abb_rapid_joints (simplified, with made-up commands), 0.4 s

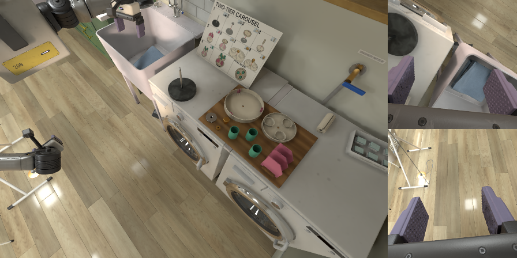R joints 89 31 -113 85 -45 108 -132, 425 -187 90, -86 -7 -50, -8 100 0, 73. L joints 70 75 -36 121 109 -111 -20, 374 377 319, 7 -19 -98, -94 -34 0, 94. Torso joints 476. Base. Camera 1082 73 770, -35 32 -88, 70 72 -2
T_ROB_R: MoveAbsJ [89.2,30.5,-113.2,85.4,-44.6,108.0,-132.4], v10, fine, tool0;
T_ROB_R: g_MoveTo 73.0;
T_ROB_L: MoveAbsJ [69.9,74.8,-35.7,120.8,109.3,-111.1,-20.4], v10, fine, tool0;
T_ROB_L: g_MoveTo 94.0;
Set_torso [475.8];
Set_base [0.0,0.0,0.0];

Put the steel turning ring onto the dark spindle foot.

T_ROB_R: MoveAbsJ [89.3,30.4,-113.2,85.3,-44.6,108.1,-132.4], v150, fine, tool0;
T_ROB_L: MoveAbsJ [69.9,74.7,-35.7,120.7,109.3,-111.1,-20.4], v100, fine, tool0;
Set_base [29.4,-0.5,5.2];
